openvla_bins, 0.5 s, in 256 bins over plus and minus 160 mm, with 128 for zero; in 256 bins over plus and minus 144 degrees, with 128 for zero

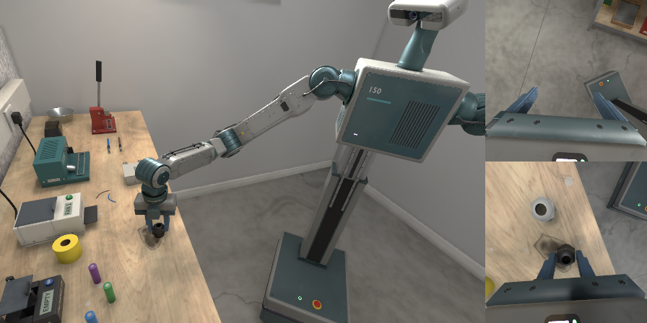R -264 205 758, -12 84 54, 99 5 14, 38. L 746 217 536, -26 91 33, -67 -42 62, 110. Camera 644, 12 -84 -53

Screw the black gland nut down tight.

128 131 130 123 160 149 56 128 128 128 128 128 128 255
